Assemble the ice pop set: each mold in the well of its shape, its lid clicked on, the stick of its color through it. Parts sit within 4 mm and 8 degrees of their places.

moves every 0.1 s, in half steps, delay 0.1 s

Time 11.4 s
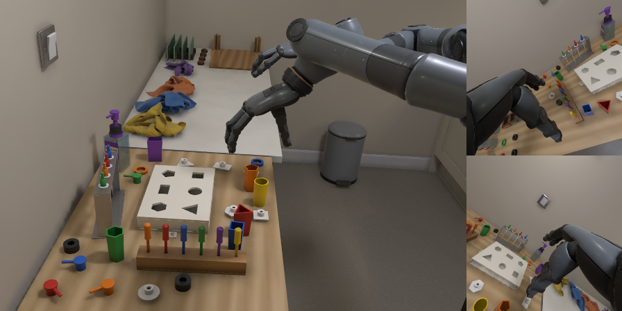C528 R535598550463593502407463501096t517487622i529606623m506607625r482607621e648584602 L518603468500600500600500509096t517513622i529394623m506393625r482393621e592549394

R561540553503498468500e542570475
R563540545501494470500e540562473
R563534537499492472500e536552473
R557530531500490476500e532542475
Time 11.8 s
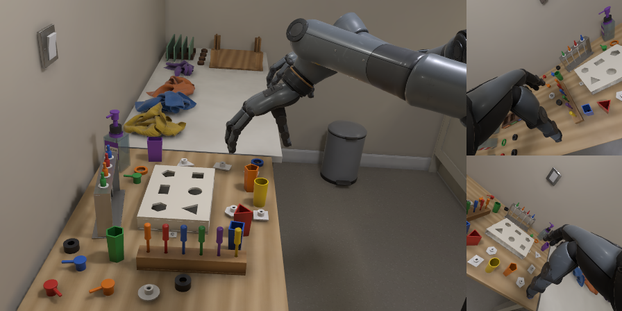C528 R547605560483599502401483499096t517487622i529606623m506607625r482607621e655596597 L519603468501600500600500509096t517513622i529394623m506393625r482393621e592549394

R548524523500490482500e526532478
R538518515498490486500e520524482
R528512509498492490500e514514488
R516508506500496494500e506508494
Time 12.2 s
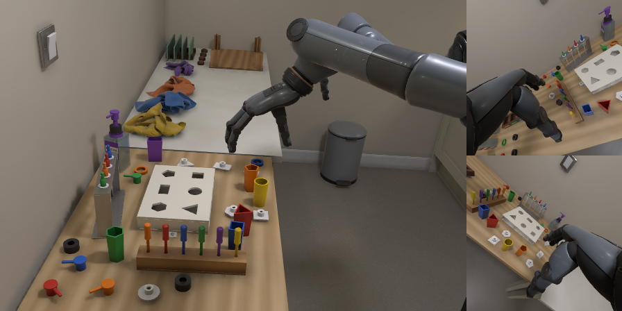C528 R560611565498600499400498491096t517487622i529606623m506607625r482607621e662604592 L519603468500600500600500509096t517513622i529394623m506393625r482393621e592549394

hold
hold
hold
hold
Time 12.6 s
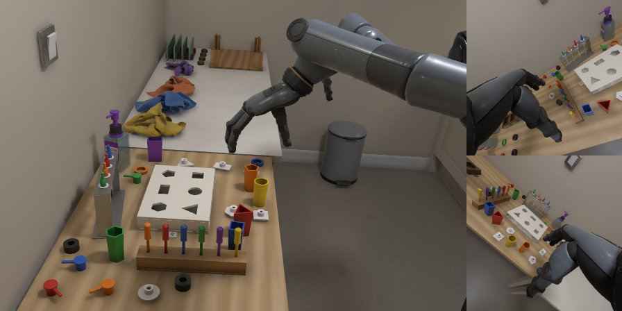C528 R561612566500600500400500490096t517487622i529606623m506607625r482607621e662605591 L518603468500600500600500509096t517513622i529394623m506393625r482393621e592549394

hold
R500508500e500508500 L500508500e500508500
R500524500e500522500 L500524500e500524500
R500540500e500538500 L500540500e500538500
R500550500e502546498 L500550500e500546500
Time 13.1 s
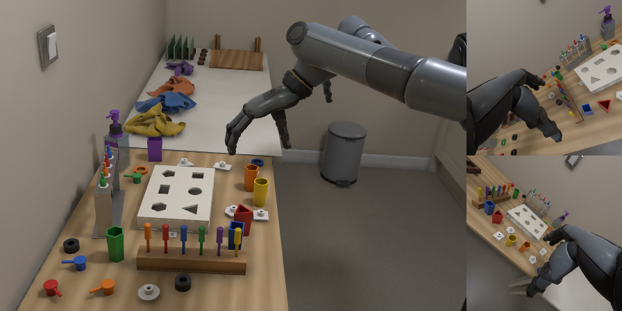C528 R561615566500600500400500490096t517487622i529606623m506607625r482607621e662607591 L519606468500600500600500509096t517513622i529394623m506393625r482393621e592551394

R500554500e504546498 L500554500e500548500
R500548500e502544498 L500550500e500546500
R500542500e498542500 L502542500e500542500
R500542500e498544500 L502540500e500542500
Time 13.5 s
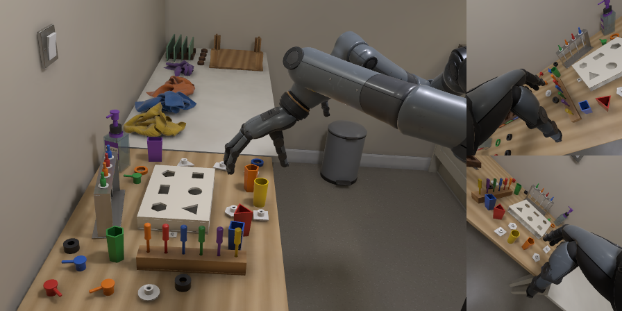C528 R561626566500600500400500490096t517487622i529606623m506607625r482607621e663617591 L518617468501600500600500509096t517513622i529394623m506393625r482393621e592561394

R500542500e498544500 L500542498e500544500
R500532500e494540502 L500534498e500540500
R500516500e494528502 L500518500e500526500
hold
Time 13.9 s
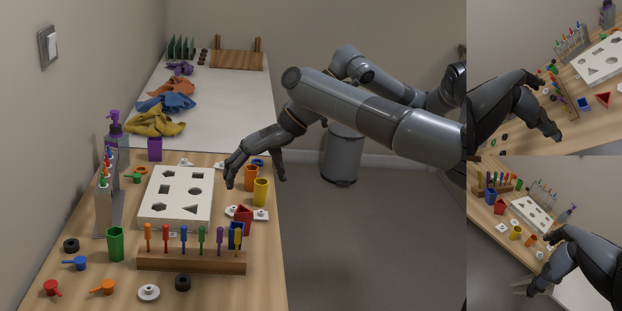C528 R561635566500600500400500490096t517487622i529606623m506607625r482607621e662627591 L519626468501600500600500509096t517513622i529394623m506393625r482393621e592572394

L500498500
hold
hold
hold
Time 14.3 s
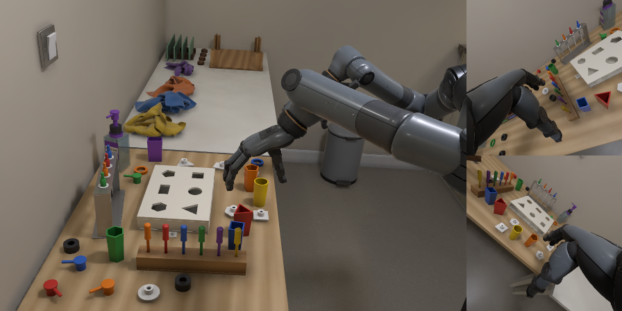C528 R561635566499600500400499490096t517487622i529606623m506607625r482607621e662627591 L519626468500600500600500509096t517513622i529394623m506393625r482393621e592572394

hold
Rr501490501
Rr504458495
Rr505437468
Rr504449449
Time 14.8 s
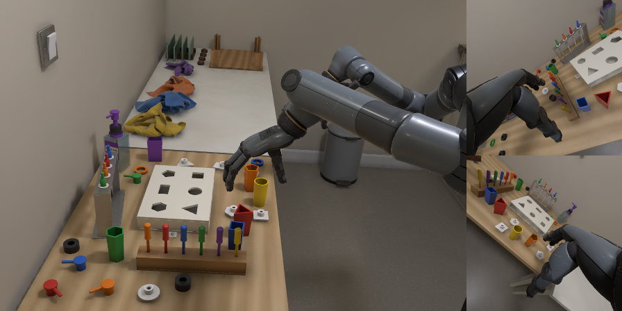C528 R561635566500600500400499490096t517487622i529606623m506607625r484590622e662627591 L519626468500600500600500509096t517513622i529394623m506393625r482393621e592572394

Rr501477455
Rr500497477
Rr500500492
hold
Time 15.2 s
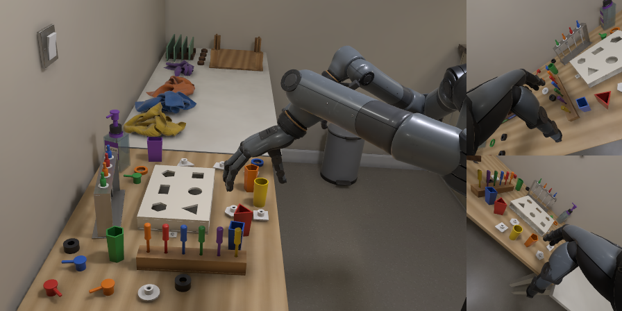C528 R561635566500600500400499490096t517487622i529606623m506607625r487540570e662627591 L519626468500600500600500509096t517513622i529394623m506393625r482393621e592572394

R492506492t500506502i499494501m500494500
R480516480t500511502i499489501m500488500
R461528465t500512501i499488501m500488500
R443538451t500512500i499488500m500488500
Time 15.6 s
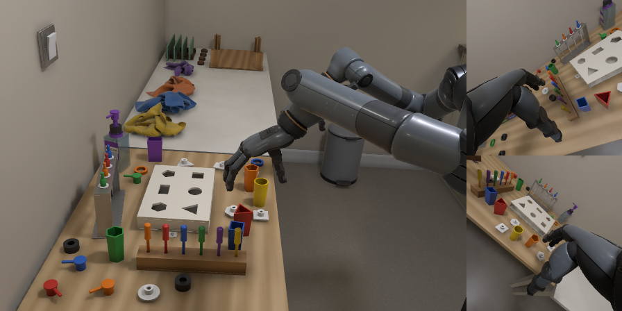C528 R559636564500600500400500490091t517492623i528599625m506601625r487540567e660627591 L519626468500600500600500509096t517513622i529394623m506393625r482393621e592572394

R433544443t500510500i499490500m500489500
R429546441500500500500t500505500i500496500m500495500
R431548439t500505500i500497500m500496500
R431550439t500508500i500497500m500497500r500501499
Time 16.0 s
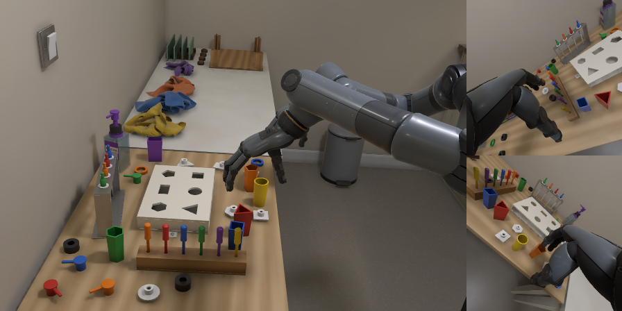C528 R545645553501600500400500490065t517506624i527587625m506587625r487540567e647628591 L518626468500600500600500509096t517513622i529394623m506393625r482393621e592572394

R435550443t500502500i500498500m500498500
R441548449t500506500i500497500m500496500
R459544463t500498500i500501500m500499500
R480538480i500501500m500501500r500500501
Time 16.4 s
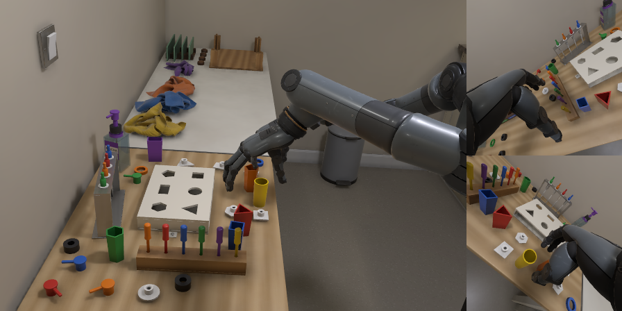C528 R530657539501600500401501490056t517512624i527584625m506584625r487541566e631632584 L518626468500600500600500509096t517513622i529394623m506393625r482393621e592572394

R494526492
R500512498m500501500
hold
hold
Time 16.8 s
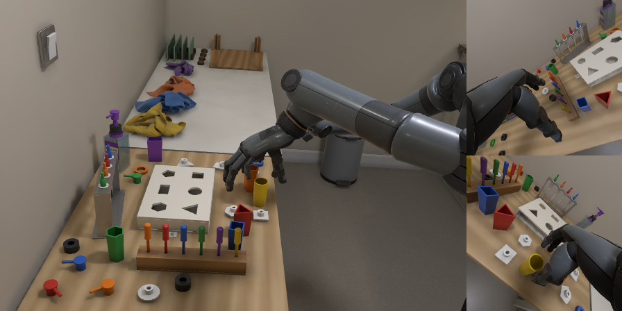C528 R529662538500600500400500490060t517509624i527585625m506585625r487541567e631634582 L519626468500600500600500509096t517513622i529394623m506393625r482393621e592572394

R498502498
R498512498t500504500i500496500m500495500
R498524496502502500500
R500538496t500504500i500495500m500495500
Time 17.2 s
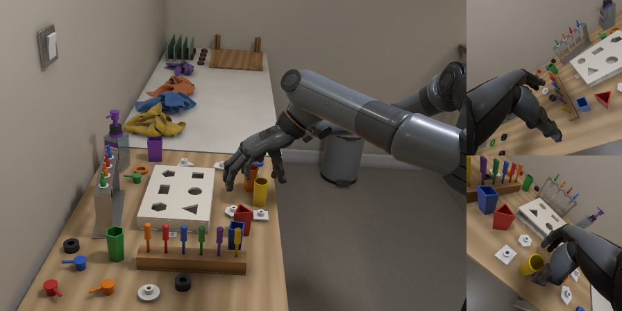C528 R528663538500600500400500490058t517509624i527584625m506584625r487541567e631634582 L518626468500600500600500509096t517513622i529394623m506393625r482393621e592572394

R500542496t500504500i500495500m500495500
R500538498t500504500i500495500m500495500
R500526500t500504500i500495500m500495500
R500514500t500504500i500495500m500495500
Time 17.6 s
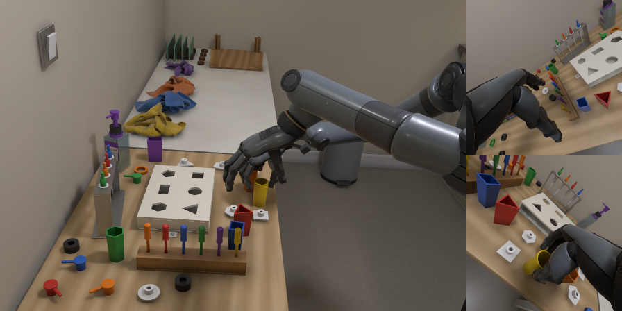C528 R528671537500600501400500491046t517515624i526578625m506577625r487541567e632636580 L518626468500600500600500509096t517513622i529394623m506393625r482393621e592572394

Rt500504500i499494500m500495500
Rt500504500i499494500m500495500
Rt500505500i499494500m500495500
Rt499500500i500499500m500495500
